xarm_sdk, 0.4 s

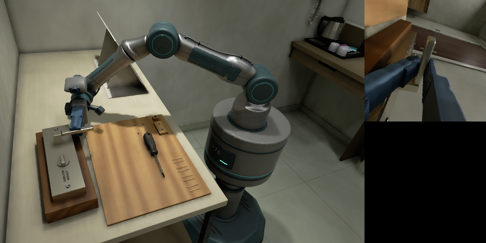R 683 -198 114, 46 89 3, 0 -3 100, 11. Base. Camera 881 483 658, -56 -58 -59, -77 63 11
arm.set_servo_cartesian([683.1, -197.7, 114.4, 88.4, -0.6, 152.6])
arm.set_gripper_position(102)
base.move(0.0, 0.0, 0.0)

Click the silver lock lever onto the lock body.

arm.set_servo_cartesian([683.8, -197.2, 117.2, 88.2, -0.1, 152.6])
arm.set_gripper_position(0)
base.move(0.0, 0.1, 0.0)
